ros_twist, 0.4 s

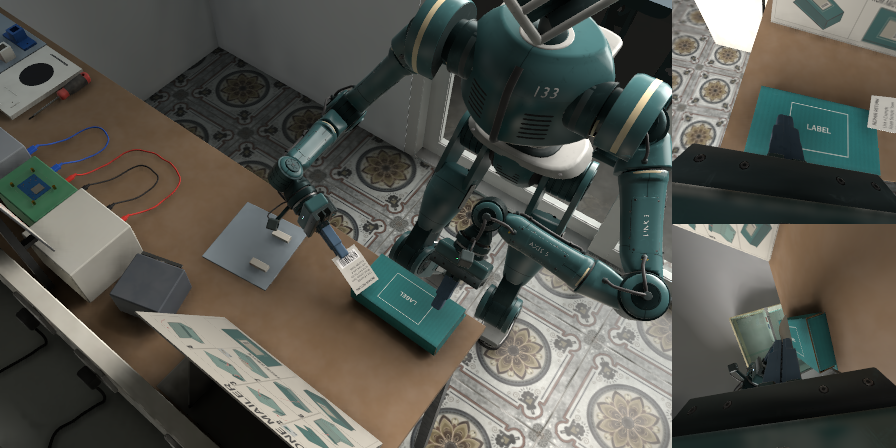R 489 -135 102, 23 91 -33, -7 -32 -94, 0. L 448 84 77, 67 -1 -75, -2 -100 0, 0. Base. Camera 1018 303 1193, -44 -37 -82, -63 78 -2

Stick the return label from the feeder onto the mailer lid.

right_twist: {linear: {x: -0.061, y: 0.200, z: -0.028}, angular: {x: 0.00, y: -0.01, z: 0.51}}
right_gripper: {position: 0.000}
left_twist: {linear: {x: 0.000, y: 0.000, z: 0.000}, angular: {x: 0.00, y: 0.00, z: 0.00}}
left_gripper: {position: 0.000}
cmd_vel: {linear: {x: 0.000, y: 0.000}, angular: {z: 0.000}}
